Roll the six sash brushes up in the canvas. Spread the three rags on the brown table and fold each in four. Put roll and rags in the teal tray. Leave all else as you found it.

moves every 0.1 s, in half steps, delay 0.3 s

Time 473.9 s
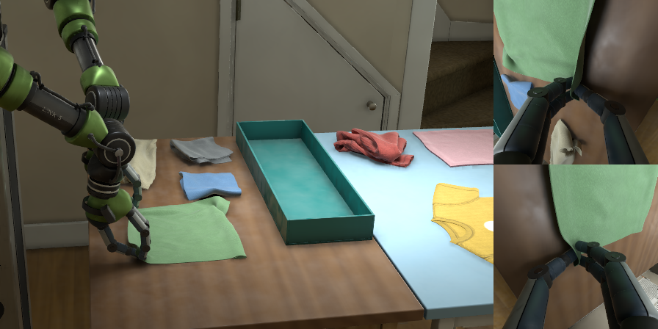C524 R451695579546588509587453517000t500496646i512508648m488504647e384579548 L439695634546588509414547483000t500505646i512495647m488495648e396589695

L500500500
R503500501 L502500499
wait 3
R498500501 L497500499
R496500500501500497500 L495500498
R493500499 L490500499501500497500
R489500497500500496500 L487500498
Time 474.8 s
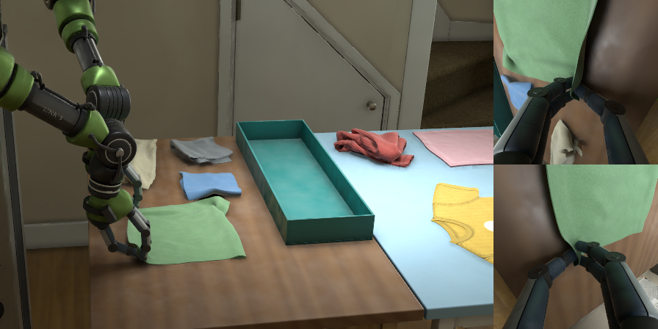C524 R451695579546588509587453517000t500496646i512508648m488504647e384579549 L440695634546588509413547483000t500505646i512495647m488495648e396589695

R487500498 L486502499500500496500
R487500498501500497500 L486502499
R490500499501500497500 L488502500501500497500
R490500499501500497500 L491500500
hold
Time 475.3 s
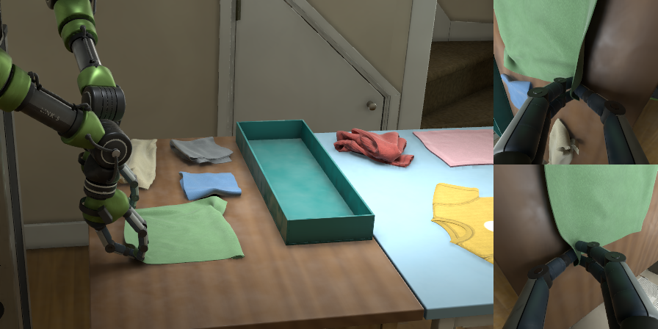C524 R449695579548587509586451517000t500496646i512508648m488504647e385578544 L437695633548587509414549483000t500505646i512495647m488495648e397589696

hold
R500500500
hold
hold
R497498499i500488494 L496498500t500486493i500511495m500513494
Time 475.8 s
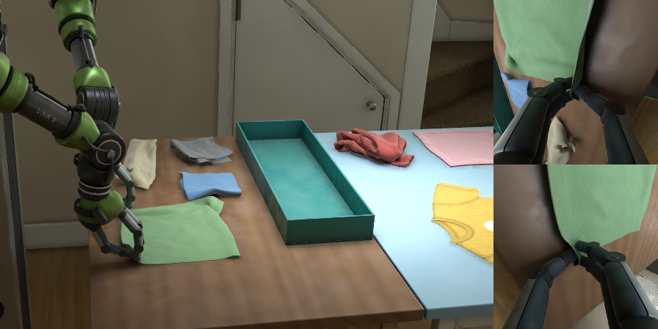C524 R448695579549586509585450516000t500496646i512508648m488504647e385577541 L436695633549587510415550483000t500505646i512495647m488495648e397589697

R493496499t500506495i500495496m500496496 L492496498t500494496i500504497m500505496
R490496499t500489499i500508499m500511499 L490496499t500510499i500490499m500490498
R490496499t500481500i500517499m500516499 L490496499t500520500i500484500m500485499
R489496497t500476501i500519500m500521500 L490494499t500522501i500479501m500479500
R489494497t500484500i500513500 L490494499t500514500i500486500m500485500
